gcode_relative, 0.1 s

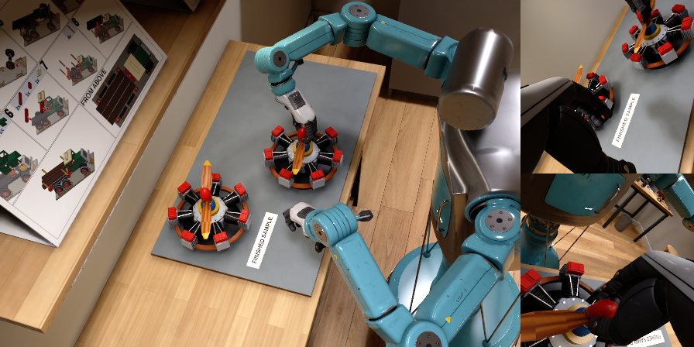R 503 -148 162, 0 -1 -100, -60 80 -1, 19, tips 15 30 124, 21 64 126, 4 65 125. L 496 201 215, 0 0 -100, -62 78 0, 63, tips 15 -8 124, 21 -86 125, 4 -86 126. Base. Camera 491 908 1427, 8 -59 -81, -100 -3 -7

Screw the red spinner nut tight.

T1 G91 G1 X-0.4 Y0.1 Z0.4 A-0.2 B0.0 C-11.4 S4.5
T1 M100 (index) -0.2 -0.5 -1.0
T1 M100 (middle) 0.9 -0.4 -0.8
T2 G91 G1 X0.0 Y0.0 Z0.0 A0.0 B0.0 C0.0 S63.0
